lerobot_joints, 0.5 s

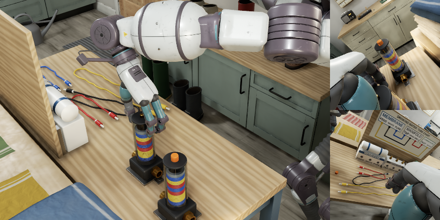R joints 149 86 -60 131 -83 108 -127, 451 -401 344, 0 0 -100, 99 -16 0, 119, tips 21 -14 152, 30 130 154, 6 130 155. L joints 151 -3 -120 57 115 -115 155, 817 -46 176, 0 0 -100, 30 -95 0, 58, tips 21 -18 153, 30 -97 154, 6 -97 154. Torso joints 318. Camera 1127 786 859, -34 -74 -59, -89 45 -5
{"right_j1.pos": 148.6, "right_j2.pos": 86.4, "right_j3.pos": -60.1, "right_j4.pos": 131.5, "right_j5.pos": -83.1, "right_j6.pos": 107.6, "right_j7.pos": -127.5, "right_grip.pos": 100, "right_thumb_x.pos": 21.3, "right_thumb_y.pos": -13.6, "right_thumb_z.pos": 151.9, "right_index_x.pos": 29.9, "right_index_y.pos": 129.6, "right_index_z.pos": 153.6, "right_middle_x.pos": 5.7, "right_middle_y.pos": 130.3, "right_middle_z.pos": 154.5, "left_j1.pos": 151.1, "left_j2.pos": -3.3, "left_j3.pos": -120.4, "left_j4.pos": 56.9, "left_j5.pos": 114.9, "left_j6.pos": -115.3, "left_j7.pos": 154.5, "left_grip.pos": 49, "left_thumb_x.pos": 21.0, "left_thumb_y.pos": -18.3, "left_thumb_z.pos": 152.9, "left_index_x.pos": 30.1, "left_index_y.pos": -96.8, "left_index_z.pos": 154.3, "left_middle_x.pos": 5.5, "left_middle_y.pos": -96.5, "left_middle_z.pos": 154.4, "t1.pos": 318.4}

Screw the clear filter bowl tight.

{"right_j1.pos": 148.6, "right_j2.pos": 86.4, "right_j3.pos": -60.1, "right_j4.pos": 131.5, "right_j5.pos": -83.0, "right_j6.pos": 107.6, "right_j7.pos": -127.4, "right_grip.pos": 100, "right_thumb_x.pos": 21.2, "right_thumb_y.pos": -13.5, "right_thumb_z.pos": 151.9, "right_index_x.pos": 30.0, "right_index_y.pos": 129.5, "right_index_z.pos": 153.6, "right_middle_x.pos": 5.7, "right_middle_y.pos": 130.2, "right_middle_z.pos": 154.5, "left_j1.pos": 153.9, "left_j2.pos": 2.1, "left_j3.pos": -117.2, "left_j4.pos": 70.9, "left_j5.pos": 101.8, "left_j6.pos": -105.5, "left_j7.pos": 135.8, "left_grip.pos": 31, "left_thumb_x.pos": 21.8, "left_thumb_y.pos": -26.6, "left_thumb_z.pos": 153.0, "left_index_x.pos": 30.1, "left_index_y.pos": -89.9, "left_index_z.pos": 154.3, "left_middle_x.pos": 5.5, "left_middle_y.pos": -92.1, "left_middle_z.pos": 154.4, "t1.pos": 318.7}
